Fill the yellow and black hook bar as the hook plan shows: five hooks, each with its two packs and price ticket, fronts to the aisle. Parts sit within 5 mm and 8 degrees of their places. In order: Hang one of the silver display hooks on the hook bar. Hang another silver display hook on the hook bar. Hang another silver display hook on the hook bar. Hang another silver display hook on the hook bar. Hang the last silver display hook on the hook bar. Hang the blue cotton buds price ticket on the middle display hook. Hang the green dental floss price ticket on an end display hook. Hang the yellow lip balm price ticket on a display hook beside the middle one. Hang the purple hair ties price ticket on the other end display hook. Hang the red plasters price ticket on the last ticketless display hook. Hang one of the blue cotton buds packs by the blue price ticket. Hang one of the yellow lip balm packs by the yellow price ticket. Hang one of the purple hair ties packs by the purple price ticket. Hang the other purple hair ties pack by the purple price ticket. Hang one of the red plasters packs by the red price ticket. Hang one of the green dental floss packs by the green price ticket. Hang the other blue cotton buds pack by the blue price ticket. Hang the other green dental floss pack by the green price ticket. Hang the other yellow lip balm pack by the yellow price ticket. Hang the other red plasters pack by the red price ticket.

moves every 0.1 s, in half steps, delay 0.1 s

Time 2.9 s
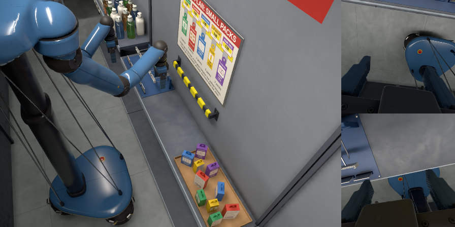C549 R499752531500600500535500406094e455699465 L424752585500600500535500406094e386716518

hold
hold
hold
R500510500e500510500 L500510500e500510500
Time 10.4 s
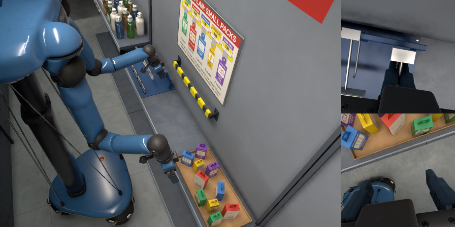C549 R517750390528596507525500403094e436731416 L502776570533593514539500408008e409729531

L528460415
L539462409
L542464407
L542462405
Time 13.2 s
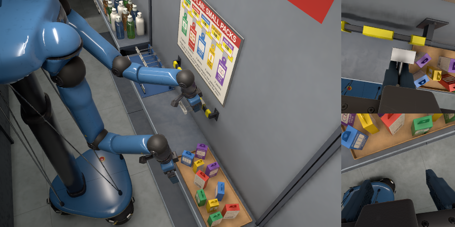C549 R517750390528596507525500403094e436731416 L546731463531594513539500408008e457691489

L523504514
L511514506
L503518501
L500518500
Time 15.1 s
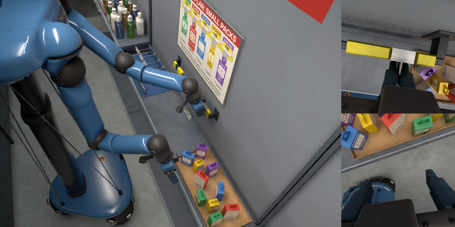C549 R517750390528596507525500403094e436731416 L551744466532594514539500408008e460687490

hold
L498500501
hold
L498498501
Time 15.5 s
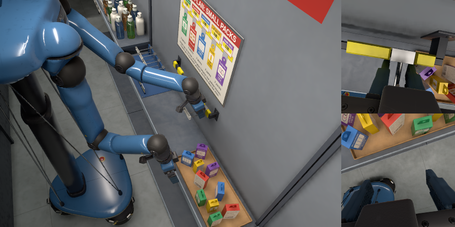C549 R517750390528596507525500403094e436731416 L551744466532594514539500408030e460687490

L497486499
L495470498
L491450499
L484438504
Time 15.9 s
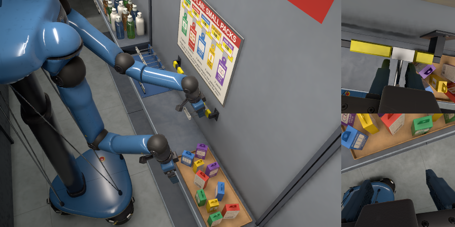C549 R517751390528596507525500403094e436731416 L551741466532594513539500408030e459688490

L472450526
L459474553
L451500576500500500500
L450516589
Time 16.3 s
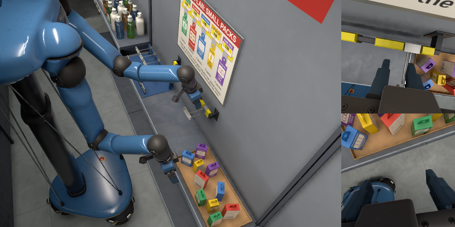C549 R517751390528596507525500403094e436731416 L545731471532594513539500408030e455696494

L454528594
L456532593
L458534593
L458536593
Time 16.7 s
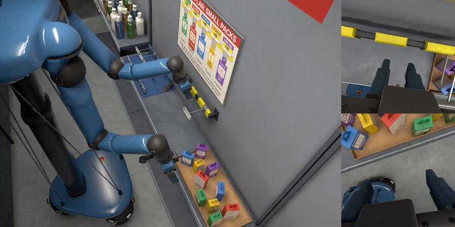C549 R517750390528596507525500403094e436731416 L535736492532594513538499408030e445710505

L458536593
L458534593502500499500
L458534593
L460532592
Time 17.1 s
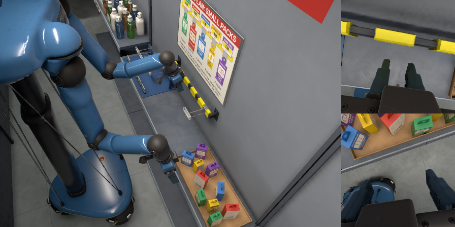C549 R517750390528596507525500403094e436731416 L526743512533594513538500408030e434719515

L460532592
L457534591
L458534593
L460532592
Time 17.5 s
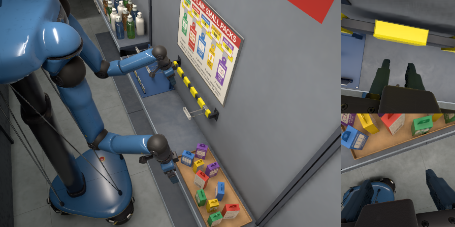C549 R517750390528596507525500403094e436731416 L517751533533594513538500408030e423725523

L460532592
L457534591
L457534591
L459532590
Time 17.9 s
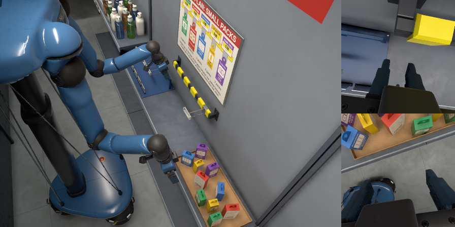C549 R517750390528596507525500403094e436731416 L508758554533594513538500408030e414728528

L460532592
L460532592
L459532590
L459532586502498499500
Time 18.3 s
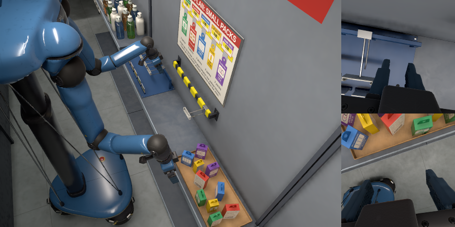C549 R517750390528596507525500403094e436731416 L499766574533594513538500408030e410729532

L470524564
L480514542
L491506521
hold
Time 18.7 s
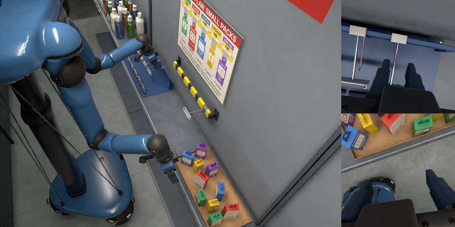C549 R517750390528596507525500403094e436731416 L492771589533593514539500408030e408729536

hold
hold
hold
L505510502
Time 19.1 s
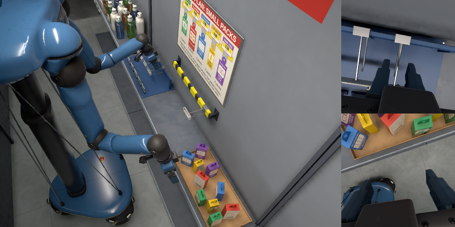C549 R517750390528596507525500403094e436731416 L492772590533593514539500408030e408729536

L510524504
L517540506
L523550508
L520548507
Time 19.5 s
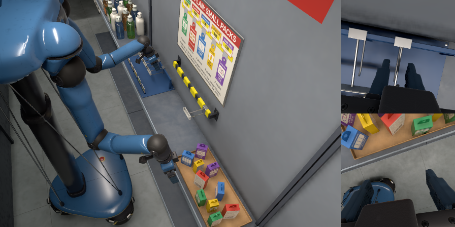C549 R517750390528596507525500403094e436731416 L494777591533593514539500408030e409728537

L515540505
L508528503
L503518503
hold
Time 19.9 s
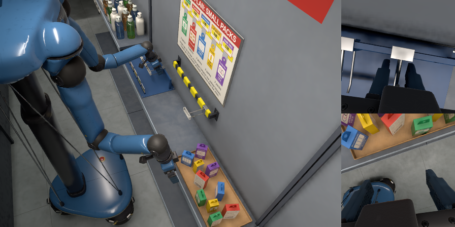C549 R517750390528596507525500403094e436731416 L498786592533593514539500408030e412727539

L500500500
L500500500500500500470
L500500500
hold
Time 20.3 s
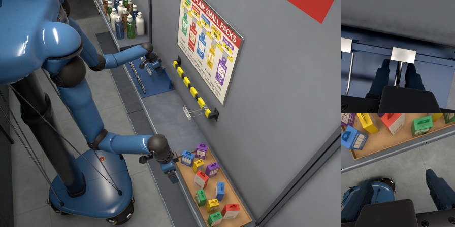C549 R517750390528596507525500403094e436731416 L498787592533593514539500408030e413727539

hold
hold
hold
hold
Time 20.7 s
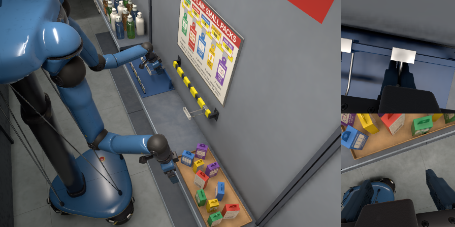C549 R517750390528596507525500403094e436731416 L498787592533593514539500408008e413727539

hold
L500498500
L500492500
L499484498
L497472497
L491462493
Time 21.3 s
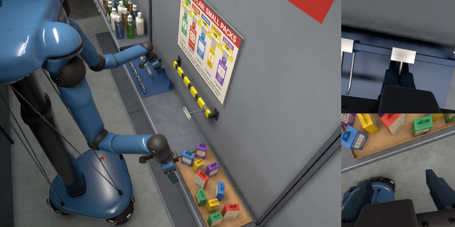C549 R517750390528596507525500403094e436731416 L498786592533593514539500408008e413727539

L477456481
L471452466
L485452446
L507456428
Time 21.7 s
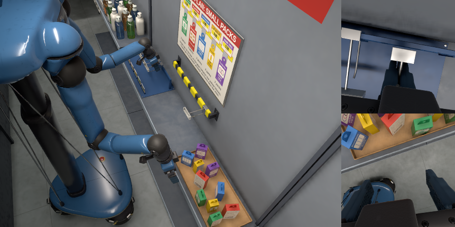C549 R517750390528596507525500403094e436731416 L494776588533593514539500408008e408729535

L526460416
L537462410
L540464408
L540464408
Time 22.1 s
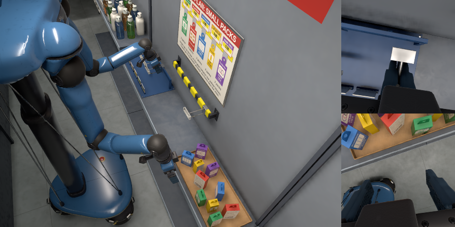C549 R517750390528596507525500403094e436731416 L498767570533593515539501408008e407729530

L538462407498500501500
L538462407
L539464409498502501500
L540462408
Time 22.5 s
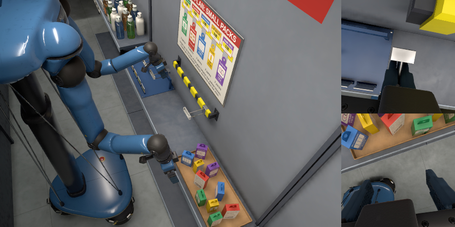C549 R517750390528596507525500403094e436731416 L507759549532594514539500408008e413728527

L540462408
L539462409498500501500
L539462409
L539462409
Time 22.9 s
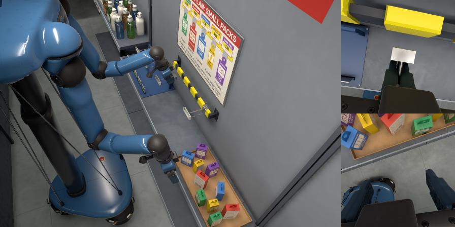C549 R517750390528596507525500403094e436731416 L515751529532594514539500408008e422725522

L538462407
L539462409
L540462408499500503500
L539462409
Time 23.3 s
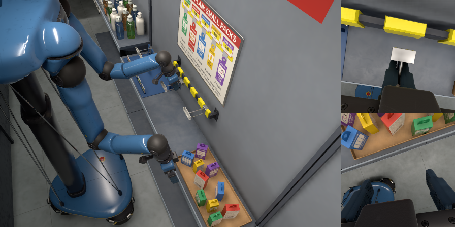C549 R517750390528596507525500403094e436731416 L524742508532594513539500408008e433719514

L539462409
L536464414
L527470433
L517480456
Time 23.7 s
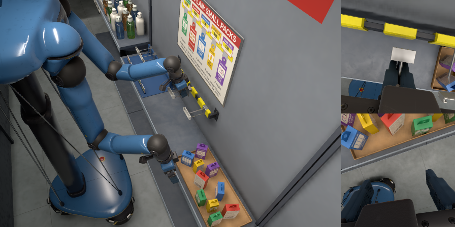C549 R517751390528596507525500403094e436731416 L532734488530594513539501408008e444710503

L507490480
hold
hold
hold
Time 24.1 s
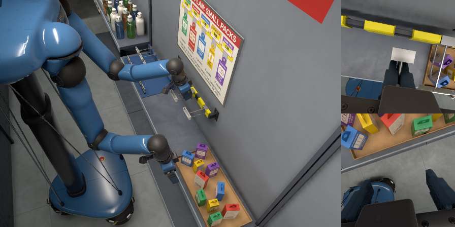C549 R517751390528596507525500403094e436731416 L534732482531594513539500408008e447707500

hold
hold
L510498504
L521496509
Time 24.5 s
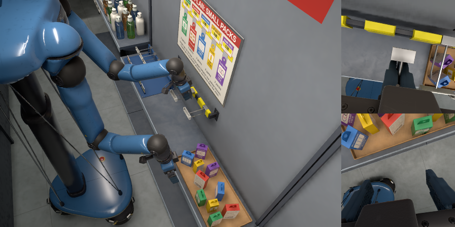C549 R517750390528596507525500403094e436731416 L534732482531594513539500408008e447707500

L529496514
L535498516498500501500
L526506511
L513514506
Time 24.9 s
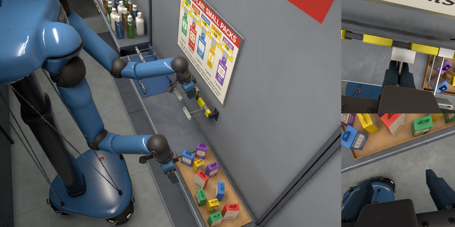C549 R517750390528596507525500403094e436731416 L541731485530594513539500408008e451703501

L505518502
L500520500
L500520500
L501520502
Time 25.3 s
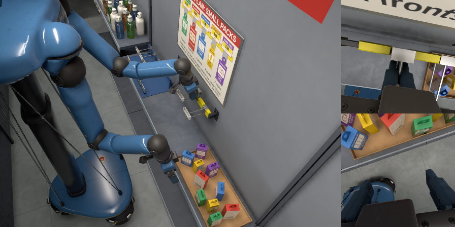C549 R517750390528596507525500403094e436731416 L543735485530594512539500408008e452702501

L503518501
L500520500
L500522500502500499500
L500522500
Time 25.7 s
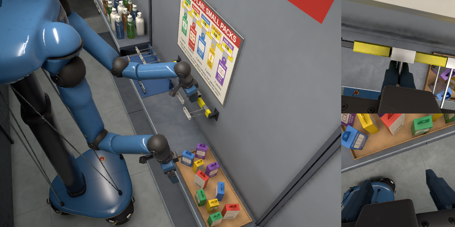C549 R517750390528596507525500403094e436731416 L543740485530595512539500408008e451703502

L500518500501500497500
L500514500
hold
hold
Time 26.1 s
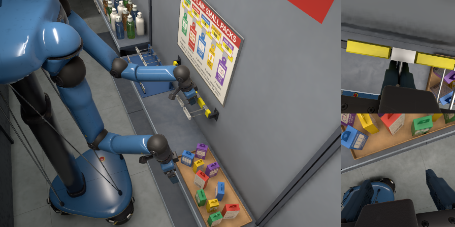C549 R517750390528596507525500403094e436731416 L543744485531594513539500408008e450704502

hold
L498500501500500500522
hold
hold
L500500500
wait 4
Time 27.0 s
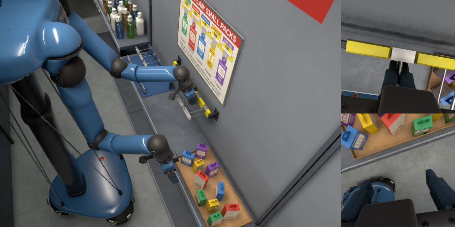C549 R517750390528596507525500403094e436731416 L543745485532594514539500408008e450705502

hold
hold
L498492501
L496478500
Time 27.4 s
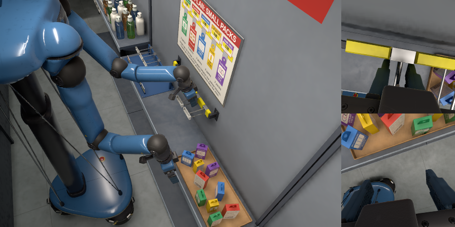C549 R517750390528596507525500403094e436731416 L543745485531594513539500408030e450705502

L493460499
L488440498
L479442513
L467460537
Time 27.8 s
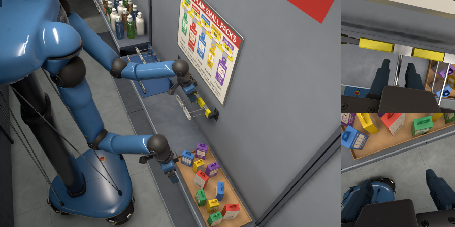C549 R517750390528596507525500403094e436731416 L541734485532594513539500408030e450704501

L456486563
L451506582500500500500
L452522590
L455530592
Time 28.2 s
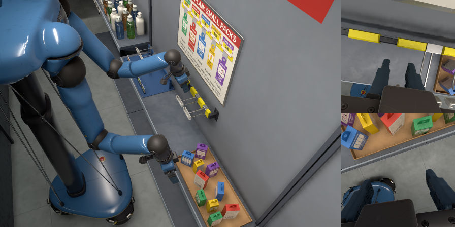C549 R517750390528596507525500403094e436731416 L531732500532594513539500408030e444711508

L458532593
L459534590
L459534590
L459534590502500499500
